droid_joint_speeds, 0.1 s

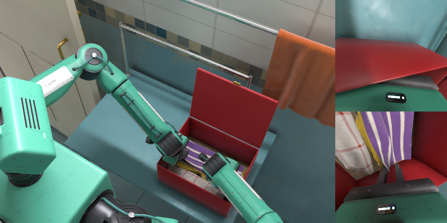R joints 64 63 -96 117 -142 73 -21, 521 -361 55, 36 -23 -90, 93 1 37, 22. L joints 88 -8 -122 90 63 -64 21, 516 -140 54, 37 0 -93, 93 1 37, 22. Torso joints 687. Base. Camera -87 -480 1328, 48 31 -82, 53 -85 -1

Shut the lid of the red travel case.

[0.01, 0.03, 0.01, 0.11, -0.03, 0.08, 0.05, 0.80, 0.05, 0.00, 0.06, 0.04, 0.10, -0.08, -0.01, 0.80, 0.002, 0.000, 0.000, 0.00]
